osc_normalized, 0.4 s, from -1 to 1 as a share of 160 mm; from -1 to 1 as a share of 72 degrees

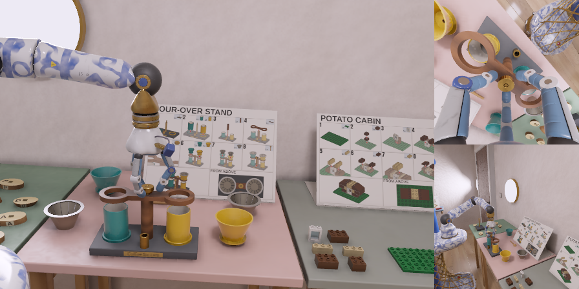R 422 -252 157, 0 -3 -100, -22 98 -3, 38, tips 0 -26 147, 23 14 147, -24 13 146. Base. Camera -418 -408 537, 95 0 -30, 1 -100 5

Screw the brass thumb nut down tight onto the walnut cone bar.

[0.002, 0.000, 0.044, -0.003, 0.010, 0.289, 0.43, 0.000, -0.009, -0.001, 0.000, 0.000, 0.000, 0.001, 0.008, 0.001, 0.000, 0.000, 0.000]
